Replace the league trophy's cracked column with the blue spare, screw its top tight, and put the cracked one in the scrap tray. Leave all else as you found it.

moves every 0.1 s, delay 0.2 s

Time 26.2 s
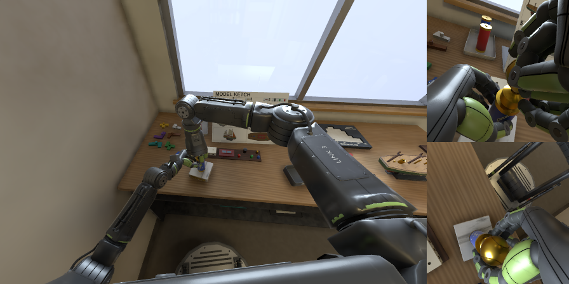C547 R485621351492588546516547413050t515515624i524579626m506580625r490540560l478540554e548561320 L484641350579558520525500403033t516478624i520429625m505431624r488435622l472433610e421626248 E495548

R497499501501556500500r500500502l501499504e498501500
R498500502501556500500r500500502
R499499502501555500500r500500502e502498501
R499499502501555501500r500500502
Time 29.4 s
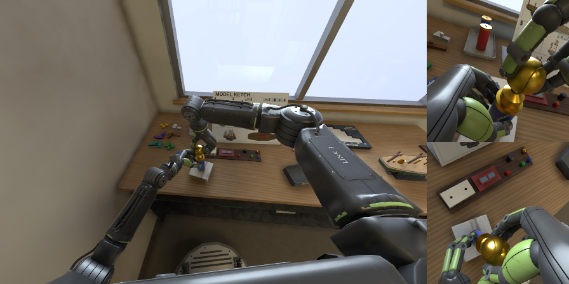C547 R485621351456589484583547530039t516520625i524574626m506573626r490540566l479539560e555561320 L484641350579558521525500403033t515477624i521429625m504430625r488435622l472433610e421626248 E495548

R497499502500447500500t500517496i499490498m500493497r500500497
R497499502499442500500t501519495m500492497r500500497l501500497
R497498501499441500500t501519496i499489498m500490498r500500497
R496498500500441501500r500500497l501501497e499499500
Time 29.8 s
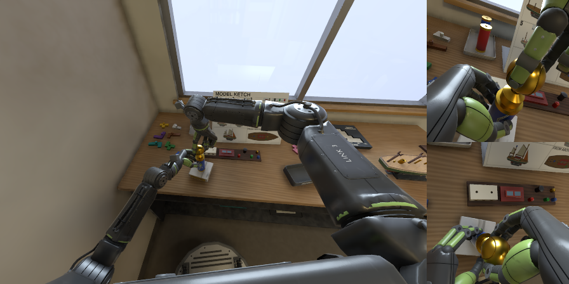C547 R485621351477588459544547577036t515521624i524572625m506572625r490540563l479539558e556559320 L484641350579558521525501403033t515477624i521429625m504430625r488435622l472433610e421626248 E495548

R496498499500442501500r500500497e497498500
R496498498500442500500t501519495m500491497r500500497l500500498e494499500
R496498497499442500500r500501497l500500498
R497498496499441500500
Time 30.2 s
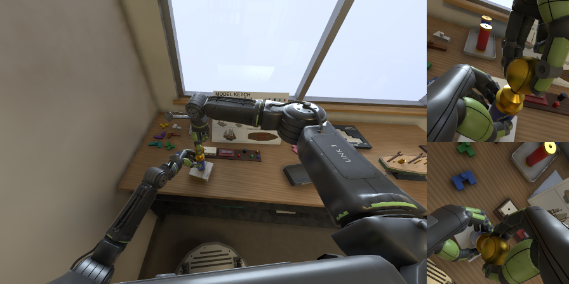C547 R485621351517588456468547582035t516521624i524571626m506571625r490540560l479540555e554559320 L484641350579558521525500403033t515477624i521429625m504430625r488435622l472433610e421627248 E495548

R498498496499441501500
R499498495499442501500i499491498r499501499l500501498e490502500
R500498495499441500500e490501499
R500498495500441500500e491502499
